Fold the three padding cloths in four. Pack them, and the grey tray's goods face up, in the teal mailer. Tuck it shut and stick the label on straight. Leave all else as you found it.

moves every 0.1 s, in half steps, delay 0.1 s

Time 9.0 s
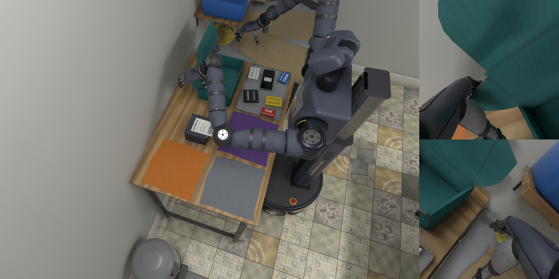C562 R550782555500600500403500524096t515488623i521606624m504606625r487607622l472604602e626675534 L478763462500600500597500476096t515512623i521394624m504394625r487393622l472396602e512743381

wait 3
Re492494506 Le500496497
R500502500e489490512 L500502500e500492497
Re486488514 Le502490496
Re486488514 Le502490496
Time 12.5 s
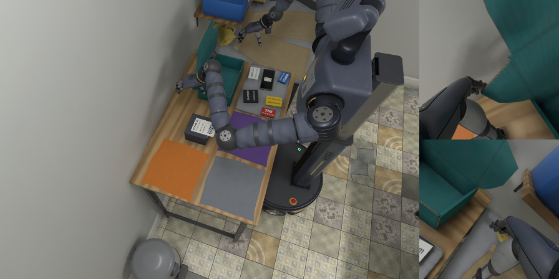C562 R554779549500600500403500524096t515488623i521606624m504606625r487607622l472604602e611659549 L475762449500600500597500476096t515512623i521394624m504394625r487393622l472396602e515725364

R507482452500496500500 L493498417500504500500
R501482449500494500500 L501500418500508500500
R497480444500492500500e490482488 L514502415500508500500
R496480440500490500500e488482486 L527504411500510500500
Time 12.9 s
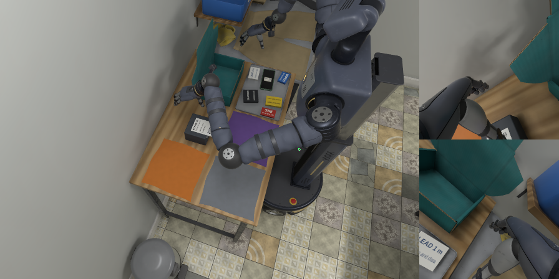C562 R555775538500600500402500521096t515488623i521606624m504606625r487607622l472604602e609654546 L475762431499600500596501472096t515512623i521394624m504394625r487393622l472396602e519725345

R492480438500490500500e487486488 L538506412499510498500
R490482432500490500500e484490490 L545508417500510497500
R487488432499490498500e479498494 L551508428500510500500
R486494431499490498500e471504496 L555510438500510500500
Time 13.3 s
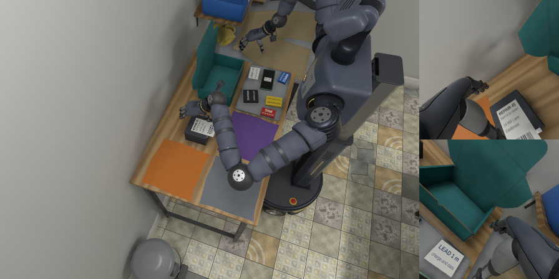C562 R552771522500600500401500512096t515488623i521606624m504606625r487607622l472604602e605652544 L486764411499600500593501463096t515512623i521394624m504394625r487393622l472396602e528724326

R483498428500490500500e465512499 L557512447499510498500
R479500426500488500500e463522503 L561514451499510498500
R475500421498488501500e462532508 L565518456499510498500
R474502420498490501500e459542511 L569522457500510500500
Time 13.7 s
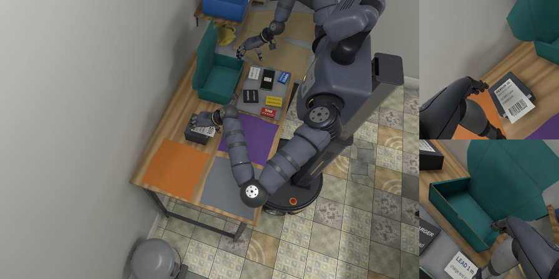C562 R547771505500600500400500504096t515488623i521606624m504606625r487607622l472604602e596656544 L499767401500600500590500457096t515512623i521394624m504394625r487393622l472396602e538722312

R475504424500492500500e457546508 L568522466502510499500
R477504433500492500500e457542502 L562520474500508497500
R479502447498494501500e461528497 L548516483499506498500
R485502463498496501500e471522496 L535512489
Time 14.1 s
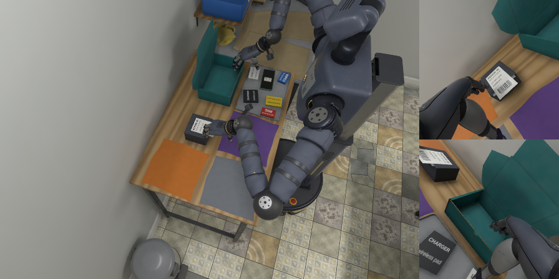C562 R542772492500600500400500499096t515488623i521606624m504606625r487607622l472604602e587664544 L511771395500600500588500452096t515512623i521394624m504394625r487393622l472396602e546720304

R492502481e486514499 L517506496500502500500
hold
R500500500
hold
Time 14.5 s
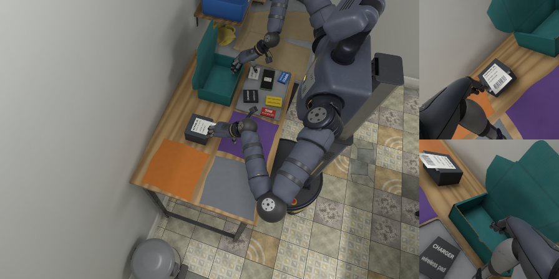C562 R542772491500600500400500499096t515488623i521606624m504606625r487607622l472604602e585666544 L513772395500600500587500451096t515512623i521394624m504394625r487393622l472396602e548719303

L500500500
B500500496
B499500488
B498500478
R503500503 B498500469
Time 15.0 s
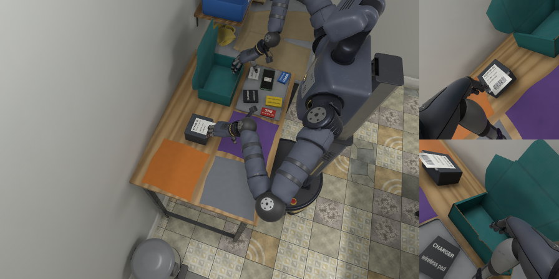C562 R544772492500600500400500501096t515488623i521606624m504606625r487607622l472604602e589666545 L512772397500600500586500449096t515512623i521394624m504394625r487393622l472396602e544719305

L503498503 B497500462
B497500454
B496500447
B496500440
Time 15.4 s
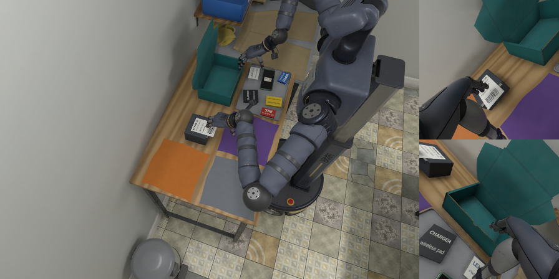C562 R555772501500600500401500513096t515488623i521606624m504606625r487607622l472604602e608666549 L512772411500600500580500439096t515512623i521394624m504394625r487393622l472396602e531719317

L500500503 B495500435
B495500430
R503500500 B494500426
B494500422
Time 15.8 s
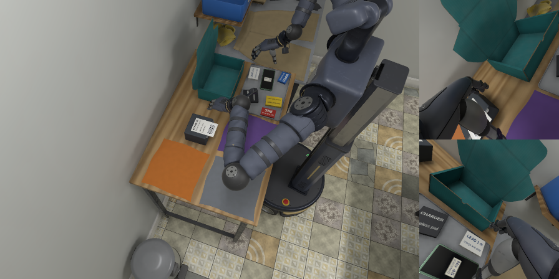C562 R577772514500600500406500535096t515488623i521606624m504606625r487607622l472604602e637666549 L515772436500600500564500423096t515512623i521394624m504394625r487393622l472396602e514720337

B494500419
B494500417
B493500416
B493500416
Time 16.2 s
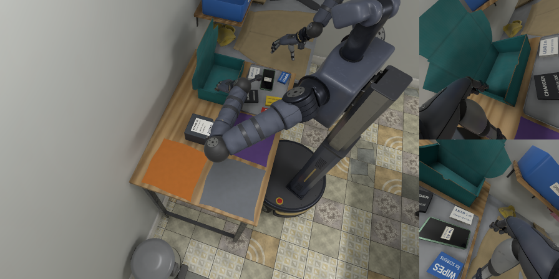C562 R601772521500600500416500554096t515488623i521606624m504606625r487607622l472604602e671666541 L523772458500600500546500411096t515512623i521394624m504394625r487393622l472396602e500720366

B494500417
B494500419
B494500423
B495500427
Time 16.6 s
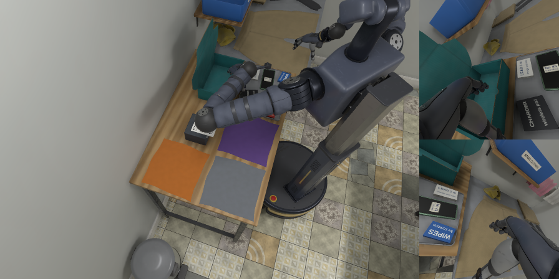C562 R629772523500600500431500573096t515488623i521606624m504606625r487607622l472604602e701666525 L539772480500600500523500403096t515512623i521394624m504394625r487393622l472396602e494720396

B495500431
B495500437
B495500443
B496500451
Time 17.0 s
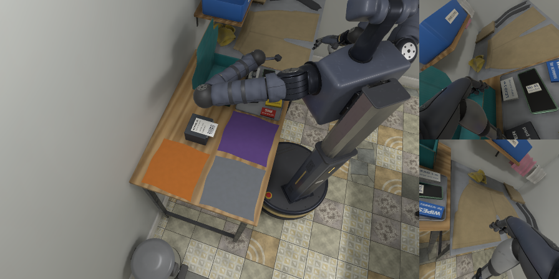C562 R654772518500600500449500586096t515488623i521606624m504606625r487607622l472604602e722666508 L556772497500600500501500400096t515512623i521394624m504394625r487393622l472396602e494720420

L499500498 B497500458
R498498501 B497500466
L497500500 B498500475
R497500500 B499500484
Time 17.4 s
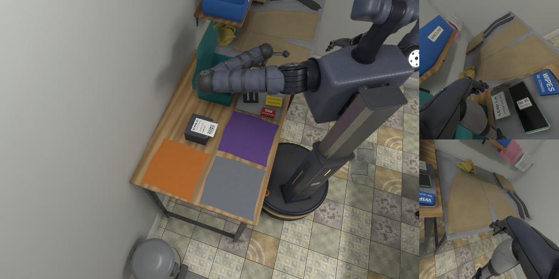C562 R665772515500600500458500591096t515488623i521606624m504606625r487607622l472604602e732666496 L565772503500600500491500400096t515512623i521394624m504394625r487393622l472396602e496720434

R497500500 L497500497 B499500492
B494500498
B482500501
L500498497 B467500501
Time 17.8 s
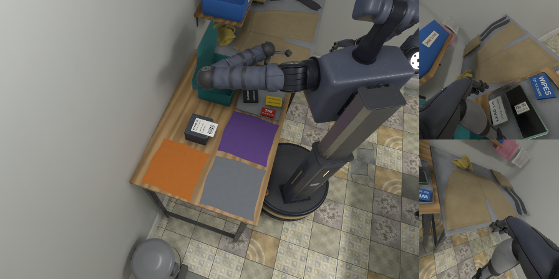C562 R667772513500600500460500592096t515488623i521606624m504606625r487607622l472604602e733666492 L567772502500600500489500401096t515512623i521394624m504394625r487393622l472396602e496719432

B454500499
B446500498
B442500498
B444500499
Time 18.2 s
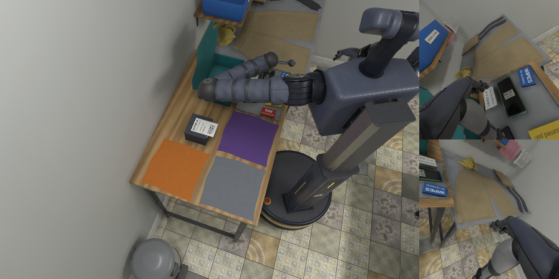C562 R670772492500600500459500591096t515488623i521606624m504606625r487607622l472604602e736666471 L570772482500600500490500401096t515512623i521394624m504394625r487393622l472396602e500719410

B450500499
B461500500
B475500500
B490500501
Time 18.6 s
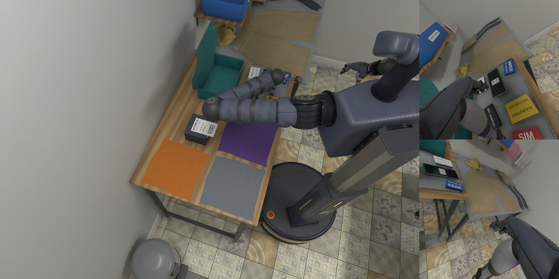C562 R673771471500600501460500592096t515488623i521606624m504606625r487607622l472604602e739666453 L574771461500600501489501401096t515512623i521394624m504394625r487393622l472396602e502719393

B499500505
B501500514
B499500524
L498498494 B497500533
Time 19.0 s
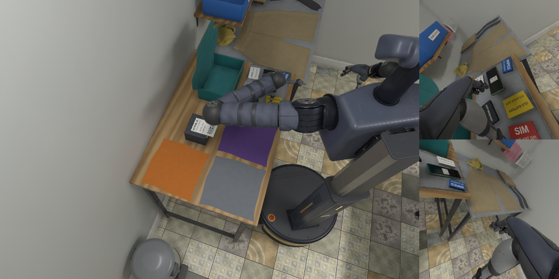C562 R671772473500600500458500591096t515488623i521606624m504606625r487607622l472604602e737666456 L572772461500600500492500400096t515512623i521394624m504394625r487393622l472396602e502719388

R498496494 B497500540
B496500547
B496500554
B496500560
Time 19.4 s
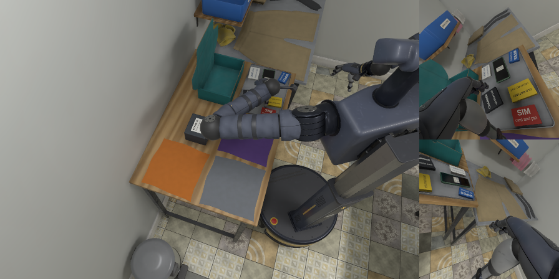C562 R655772474500600500445500583096t515488623i521606624m504606625r487607622l472604602e724666467 L559772447500600500506500400096t515512623i521394624m504394625r487393622l472396602e500719368

R499500498 B496500566
L499498496 B495500571
B494500575
B494500579
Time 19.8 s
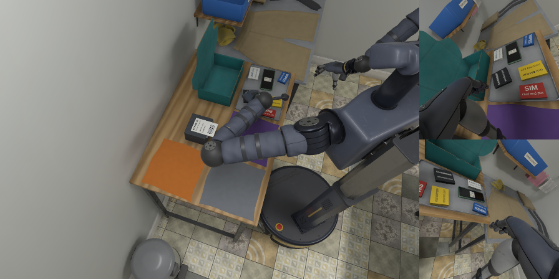C562 R636772474500600500431500572096t515488623i521606624m504606625r487607622l472604602e702666481 L546772430500600500524500403096t515512623i521394624m504394625r487393622l472396602e504719337

R500500500500498500500 B494500581
B494500583
B494500583
B494500584
